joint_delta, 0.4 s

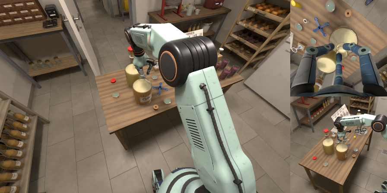R joints -21 41 62 -13 74 -86, 583 175 276, 1 -17 -98, -35 92 -17, 25, tips 0 -21 146, 18 11 146, -17 11 146. Torso joints 291. Base. Camera 44 205 773, 59 -4 -81, -6 -100 0

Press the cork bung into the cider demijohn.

R499503495500502501536t500485500i513507500m475511500 B500500500
